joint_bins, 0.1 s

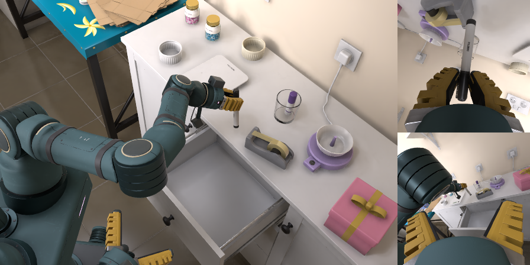R joints 5 10 -4 147 97 63 35, 405 -59 549, 41 91 -7, 85 -41 -32, 87. L joints -32 83 -94 124 149 60 -82, 566 432 405, 78 36 -50, -53 81 -24, 17. Torso joints 101. Camera 538 -372 1310, -6 60 -80, 99 11 1

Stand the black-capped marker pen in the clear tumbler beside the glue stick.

128 128 128 128 128 128 128 254 136 128 121 116 123 134 119 32 128
